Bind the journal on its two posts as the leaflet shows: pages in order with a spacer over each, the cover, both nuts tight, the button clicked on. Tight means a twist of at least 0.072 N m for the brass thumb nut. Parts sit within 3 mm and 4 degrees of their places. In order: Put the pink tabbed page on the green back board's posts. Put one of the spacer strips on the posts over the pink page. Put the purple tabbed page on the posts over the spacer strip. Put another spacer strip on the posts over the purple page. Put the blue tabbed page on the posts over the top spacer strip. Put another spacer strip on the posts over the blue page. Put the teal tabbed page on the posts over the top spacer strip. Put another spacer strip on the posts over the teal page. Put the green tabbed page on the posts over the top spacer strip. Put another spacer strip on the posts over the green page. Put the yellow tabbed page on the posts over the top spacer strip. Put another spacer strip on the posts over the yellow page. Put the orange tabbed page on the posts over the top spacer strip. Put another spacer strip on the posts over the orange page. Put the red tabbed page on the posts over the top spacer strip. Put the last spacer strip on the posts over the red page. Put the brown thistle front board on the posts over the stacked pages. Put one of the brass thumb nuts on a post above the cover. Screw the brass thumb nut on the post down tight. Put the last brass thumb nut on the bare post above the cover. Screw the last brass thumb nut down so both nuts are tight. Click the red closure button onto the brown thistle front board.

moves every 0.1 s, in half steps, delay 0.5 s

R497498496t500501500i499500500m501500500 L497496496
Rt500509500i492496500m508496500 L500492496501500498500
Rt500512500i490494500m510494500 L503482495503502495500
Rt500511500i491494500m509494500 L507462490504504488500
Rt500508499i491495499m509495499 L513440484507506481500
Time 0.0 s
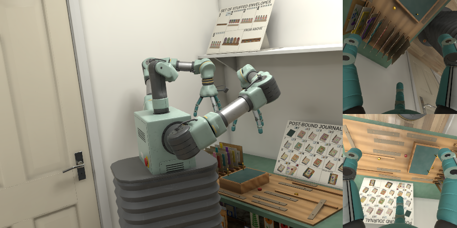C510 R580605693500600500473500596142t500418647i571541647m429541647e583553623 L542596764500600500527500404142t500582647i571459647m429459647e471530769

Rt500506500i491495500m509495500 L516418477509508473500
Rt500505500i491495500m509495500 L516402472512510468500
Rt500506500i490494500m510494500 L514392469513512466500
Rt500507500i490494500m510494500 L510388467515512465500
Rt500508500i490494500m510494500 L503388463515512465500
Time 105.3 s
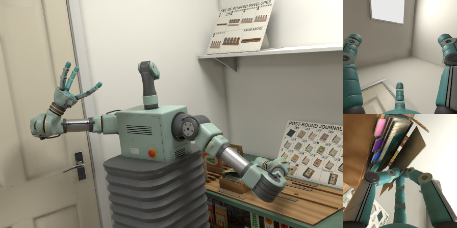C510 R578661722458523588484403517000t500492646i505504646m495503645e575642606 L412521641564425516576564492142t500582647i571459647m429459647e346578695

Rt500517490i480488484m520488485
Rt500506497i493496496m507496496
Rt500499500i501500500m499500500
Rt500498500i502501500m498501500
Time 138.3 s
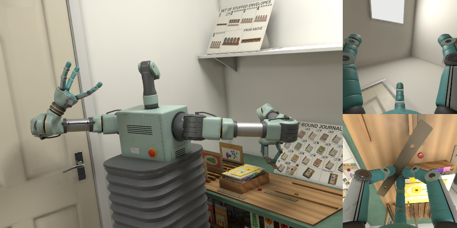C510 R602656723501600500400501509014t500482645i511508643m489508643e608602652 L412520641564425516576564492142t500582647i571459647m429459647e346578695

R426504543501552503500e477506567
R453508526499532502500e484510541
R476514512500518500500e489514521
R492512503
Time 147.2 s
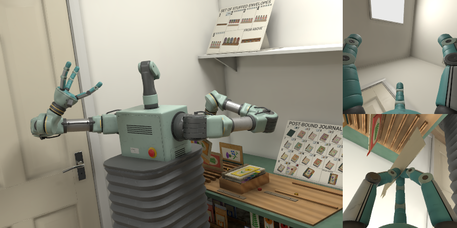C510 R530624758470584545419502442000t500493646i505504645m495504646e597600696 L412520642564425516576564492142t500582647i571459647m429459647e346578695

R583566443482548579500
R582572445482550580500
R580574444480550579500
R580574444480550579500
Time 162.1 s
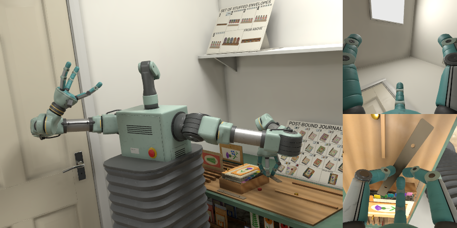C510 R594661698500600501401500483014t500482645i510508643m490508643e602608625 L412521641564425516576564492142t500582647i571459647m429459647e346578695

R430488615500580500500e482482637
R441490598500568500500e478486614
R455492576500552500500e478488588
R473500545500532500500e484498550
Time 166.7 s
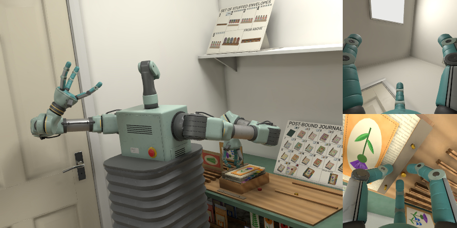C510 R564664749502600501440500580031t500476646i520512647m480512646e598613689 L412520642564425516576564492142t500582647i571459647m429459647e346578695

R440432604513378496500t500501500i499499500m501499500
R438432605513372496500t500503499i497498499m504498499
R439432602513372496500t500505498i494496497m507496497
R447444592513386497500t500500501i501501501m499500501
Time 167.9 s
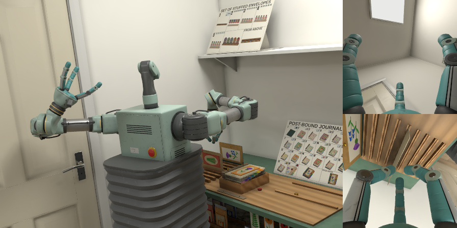C510 R542638788493599515415502447020t500482647i515509647m484509646e581588718 L411521642564425516577564492142t500582647i571459647m429459647e346578695

hold
hold
hold
hold
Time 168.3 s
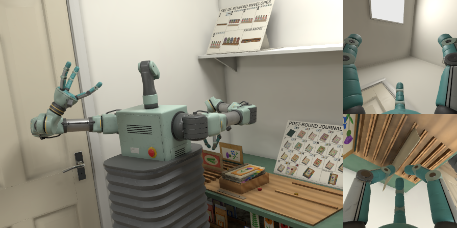C510 R542648789491599515420502440021t500481647i516509647m483509647e580594719 L412520642564425516576564492142t500582647i571459647m429459647e346578695

R502498496
hold
R502498496
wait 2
R501502498
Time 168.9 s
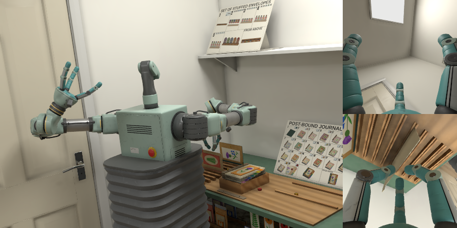C510 R541649789491598515420502440021t500481647i516510647m483509647e580595719 L411520642564425516576564492142t500582647i571459647m429459647e346578695

R500510500t500505500i496497500m504498500
R497524501i495497500m505498500
R497532501t500506500m505498500
R497532501t500506500i495497500m505497500
R498524499501502498500t500506500i495497500m505497500
R498512499t500506500i495497500m505497500
Rt500501499i494497499m505497499
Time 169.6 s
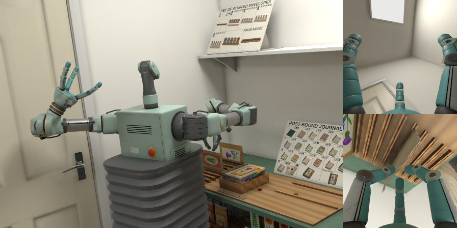C510 R542650789492598515420502440020t500482647i516509647m484509647e580595719 L411520642564425516576564492142t500582647i571459647m429459647e346578695

Rt500505497i494496496m506496496
Rt500514492i485490489m515490489
Rt500522486i477485480m524485480
Rt500524484i475484478m525484478
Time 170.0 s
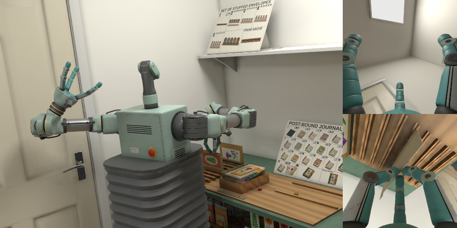C510 R541655790492599515420502440006t500490647i510506647m490506647e579599719 L411520642564425516576564492142t500582647i571459647m429459647e346578695

Rt500523485m524484479
R499492497i476484479m525485478
R501478498t500522486i475484478m525485479
R502462496502500501500
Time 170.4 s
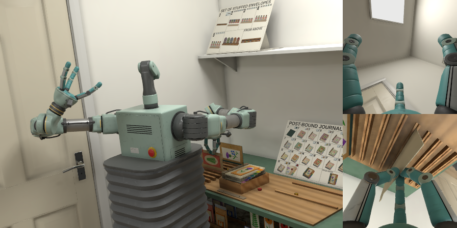C510 R541656790492599515420503441000t500491647i506504646m494504646e579599719 L411521642564425516577564492142t500582647i571459647m429459647e346578695

R505444489504500505500e514484489
R513432480510500507500e530484472
R525422464518500514500e557490441
R540412448528500521500e576496413
R550404433536500527500e588510385
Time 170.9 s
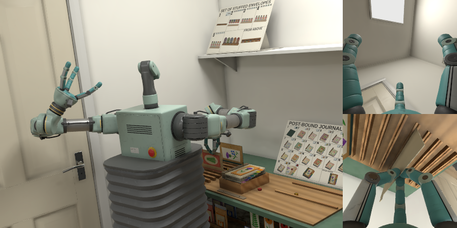C510 R541655790492599515420503441000t500493646i505504645m495504645e579599719 L411520642564425516576564492142t500582647i571459647m429459647e346578695

R556392425538500531500e584518370
R558390422542500532500e574524363
R556396421538502535500e558538364
R554416420534508540500e545550363
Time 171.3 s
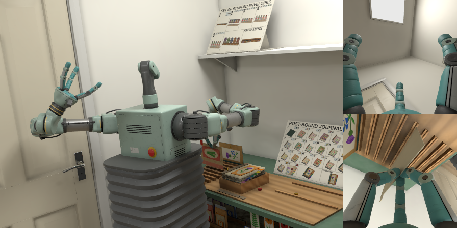C510 R543644788489597521420503441000t500493646i505504645m495504645e584595715 L411520642564425516577564492142t500582647i571459647m429459647e346577695

R551446418524516546500
R547492416509530556500
R542526414497538568500
R540552413489546575500
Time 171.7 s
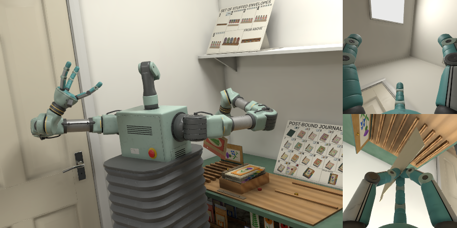C510 R550629778475589539419503442000t500493646i505504645m495504645e599598694 L412520642564425516576564492142t500582647i571459647m429459647e346578695

R538566412485548578500
R536572411482550579500
R536574411482548580500
R535572413482548580500
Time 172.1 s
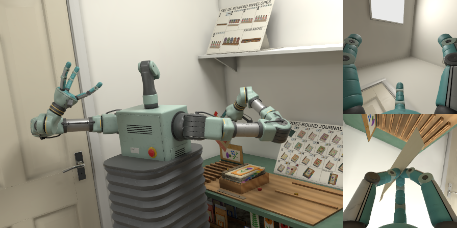C510 R560615763457569558415490449000t500493646i505504645m495504645e605608670 L412521641564425516576564492142t500582647i571459647m429459647e346578695

R535572414481548578500
R531570417482548576500
R529568421483546572500
R526560432486538563500
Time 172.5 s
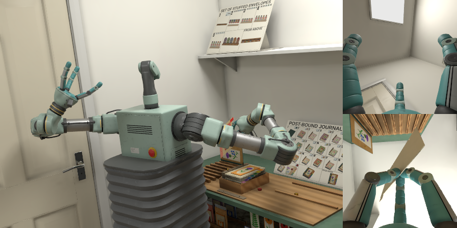C510 R567625747447551568418447476000t500493646i505504645m495504645e601623644 L412520641564425516576564492142t500582647i571459647m429459647e346578695

R521550446489530548500
R512548468491518531500
R504552484496510516500
R499540497
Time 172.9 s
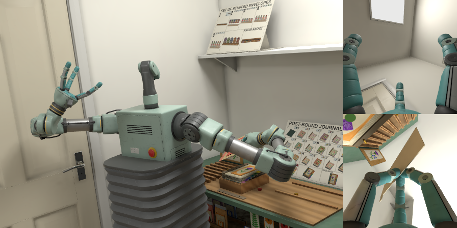C510 R573636734448535578445416501000t500493646i505504645m495504645e591630618 L412520641564425516576564492142t500582647i571459647m429459647e346578695

R497522501499500502500
hold
hold
hold
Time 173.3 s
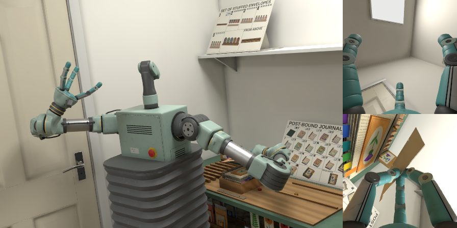C510 R578647722457524587483403518000t500493646i505504645m495504645e582631604 L412521641564425516576564492142t500582647i571459647m429459647e346578695

hold
hold
R498498504
R497498505
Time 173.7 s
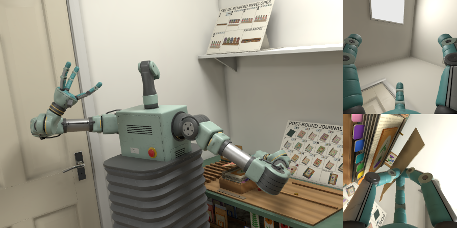C510 R578652721457523587486403519000t500493646i505504645m495504645e580634604 L412521641564425516576564492142t500582647i571459647m429459647e346578695

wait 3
R499502502
R499506502
R499512502
R500514500
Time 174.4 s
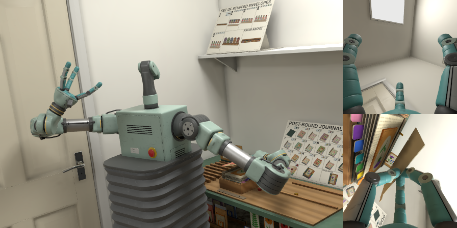C510 R578652722457524587486403519000t500493646i505504645m495504645e580634605 L412521641564425516576564492142t500582647i571459647m429459647e346578695

R500514500499500497500
R500514500499498497500
R499512502
R499512502
R499512502
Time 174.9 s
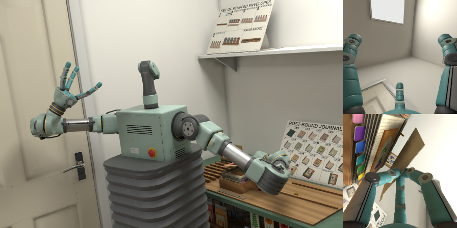C510 R578654722457524587486403519000t500493646i505504645m495504645e579635605 L412521641564425516576564492142t500582647i571459647m429459647e346578695

R499514502
R499510502
R499506502
hold
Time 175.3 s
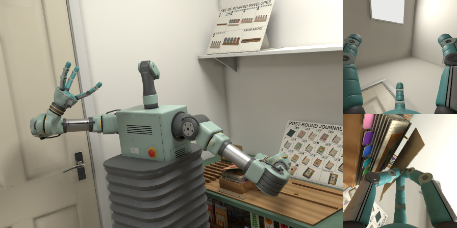C510 R578656721456524587485403519000t500493646i505504645m495504645e579636605 L412521641564425516576564492142t500582647i571459647m429459647e346578695

R499500502
hold
hold
Rt500511494i486491491m514492491
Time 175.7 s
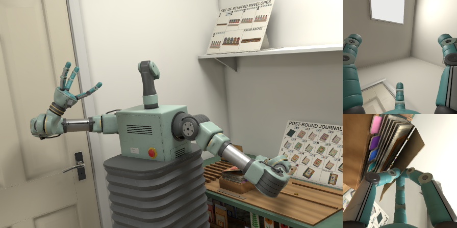C510 R578659722456524587485403519000t500493646i505504645m495504645e578637606 L412521641564425516576564492142t500582647i571459647m429459647e346578695

Rt500499500i499500500m501500500
Rt500499500i501501500m499501500
Rt500498499i502501499m498501499
Rt500497499i503501499m497501499
Rt500495500i505502500m496502500
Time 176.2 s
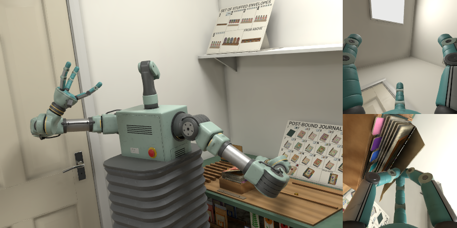C510 R578659722456524587485403519000t500493646i505504645m495504645e578638606 L412521641564425516576564492142t500582647i571459647m429459647e346578695

Rt500495501i505502501m496502501
Rm496501501
Rt500499500i503501501
R500498500
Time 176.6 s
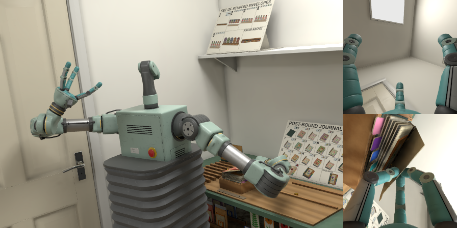C510 R578659722456524587485403519003t500490646i507506646m492506645e578638606 L412521641564425516576564492142t500582647i571459647m429459647e346578695

R505498494m499501500
R512498486
R516494477
R521488472
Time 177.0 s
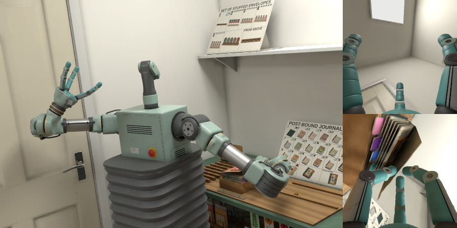C510 R578659722456524587485403519012t500485647i512507646m489507646e578638606 L412521641564425516576564492142t500582647i571459647m429459647e346578695

R520466474497498496500e508468479
R514438480491496491500e527440482
R507404490483492480500e554394487
R503376499472486470500e574354500
R497372505469482464500t500492500i507504500m493504500e573352515
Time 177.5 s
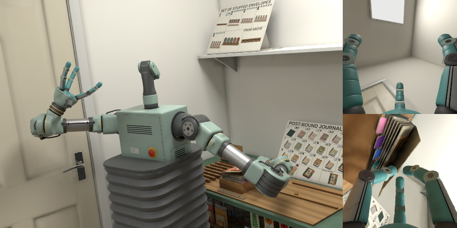C510 R580659719456524587485403519015t500484647i513508647m487508646e578637605 L412521641564425516576564492142t500582647i571459647m429459647e346578695

R493392505469482464500t500491500i508505500m492505500e556394531
R491420504472484468500t500492500
R491436504473486469500i504502500
R478460507469484464500
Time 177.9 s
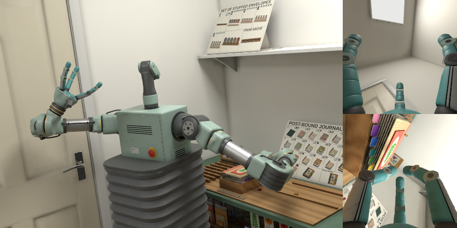C510 R583651715456530585480405523015t500484646i513508647m487508646e582627601 L412521641564425516576564492142t500582647i571459647m429459647e346578695

R462484512465480460500
R444520518458478454500
R430550523457476449500
R418574525454476445500
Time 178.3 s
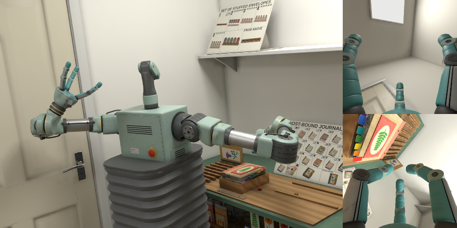C510 R582632715457554572457417537030t500476646i520512647m480512646e593606605 L412520641564425516576564492142t500582647i571459647m429459647e346578695

R412584527454476445500
R410586526454476445500
R409588525454476445500
R408588523454474445500
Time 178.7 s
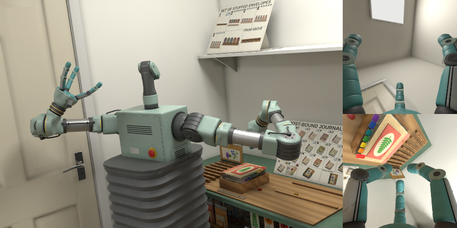C510 R577629716465577554436439546034t500475646i521512647m479513646e600608619 L412521641564425516576564492142t500582647i571459647m429459647e346578695

R408590523453474447500
R413586521455476448500e419470730
R419580517457478451500e397468710
R436572512467482459500e400472667
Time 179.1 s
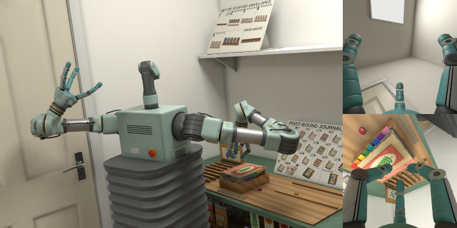C510 R563644720487596526415476547034t500475646i521512647m479513646e606611650 L412521641564425516576564492142t500582647i571459647m429459647e346578695

R452566507476486472500e412492615
R471560503486492484500e441504567
R487554498e466510532
R497540496e486510511
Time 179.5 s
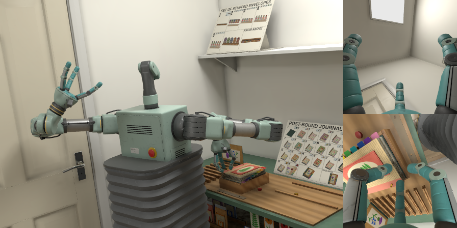C510 R548660724517598498407517533034t500475646i521512647m479513646e598608691 L412520641564425516576564492142t500582647i571459647m429459647e346578695

hold
R501506498
hold
hold
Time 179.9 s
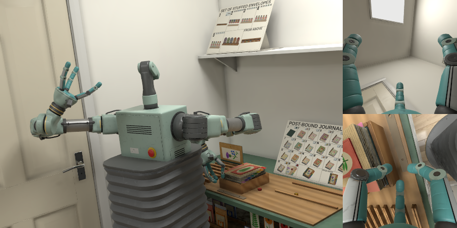C510 R539672726538591484411541520034t500475646i521512647m479513646e582605715 L411521642564425516577564492142t500582647i571459647m429459647e346578695

hold
hold
hold
R501498494
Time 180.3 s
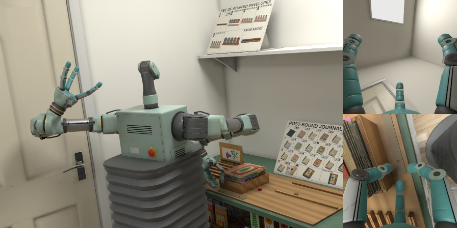C510 R538678725539591483411542519034t500475646i521512647m479513646e580606717 L412520642564425516576564492142t500582647i571459647m429459647e346578695

hold
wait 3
R501506498
R499514497e495500504
R499522497e493504505
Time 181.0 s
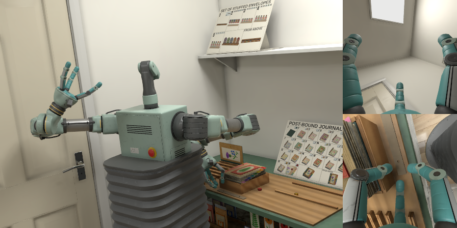C510 R538678725539591483411541519034t500475646i521512647m479513646e581606716 L411521642564425516576564492142t500582647i571459647m429459647e346578695

R499522497e492500507
R501518498
R501514498
R502506496
R503502495
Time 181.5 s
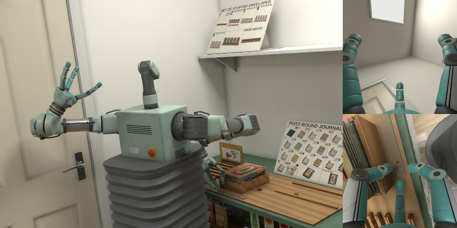C510 R539679725539591483411541519034t500475646i521512647m479513646e581607716 L411521642564425516576564492142t500582647i571459647m429459647e346578695

R506498488
R512498481
R516498477m499500501
R520498474
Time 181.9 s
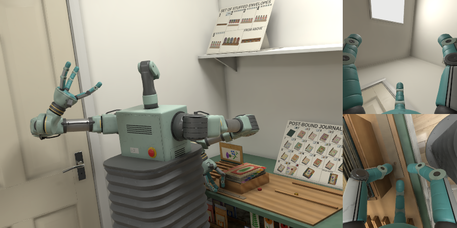C510 R538683725539591483411542519034t500475646i521512647m479513646e580607717 L411520642564425516576564492142t500582647i571459647m429459647e346578695

R518498473
R519500472
R518500473
R520500474
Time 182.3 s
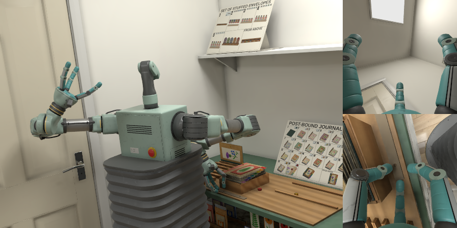C510 R540683723539591484411541519034t500475646i521512647m479513646e581608716 L411521642564425516577564492142t500582647i571459647m429459647e346578695

R520498474
R520498474
R520500474m500501500
R517500475
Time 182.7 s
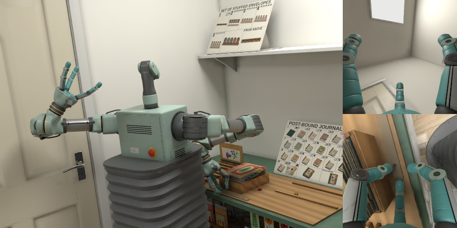C510 R542683719539591484411541519034t500475647i521512647m478512647e584607712 L411521642564425516576564492142t500582647i571459647m429459647e346578695

R515500479
R511498483m500501500
R507498490
hold
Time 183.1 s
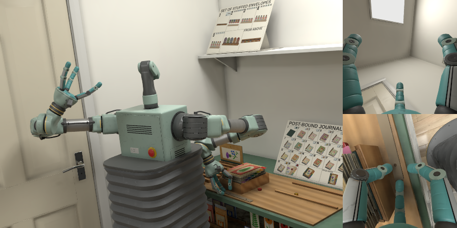C510 R546683714539591484411541519034t500475647i521512647m478512647e587607709 L411521642564425516576564492142t500582647i571459647m429459647e346578695

hold
hold
hold
R499494497 L499494497
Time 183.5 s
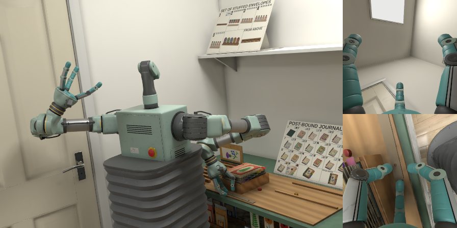C510 R549683711539591484411541519034t500475646i521512647m479513646e590606705 L411521641564425516576564492142t500582647i571459647m429459647e346578695

R499480497e499482502 L499480497e500482500
R501462498e499464502 L499462497e500464500
R500448500e499450502 L501448498e500450500
R501450498e499450502 L501450498e498448499
R499460497e497460501 L501462498e500460500
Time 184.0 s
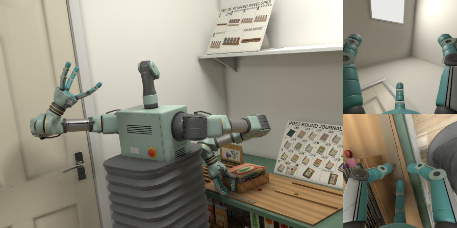C510 R549683711539591483411541519034t500475647i521512647m479513646e590606705 L411521642564425516576564492142t500582647i571459647m429459647e346578695

Re497476501 L499480497
hold
hold
hold
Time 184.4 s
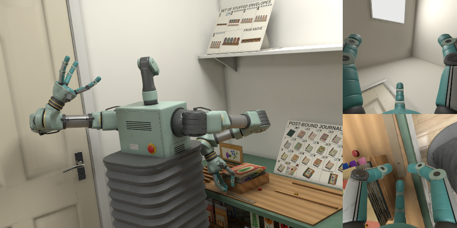C510 R549676711539591484411541519034t500475647i521512647m479513646e590601705 L411514642564425516577564492142t500582647i571459647m429459647e347573695

hold
hold
R505500494503500504500t500497500i503502500m497501500
R510502489504500509500
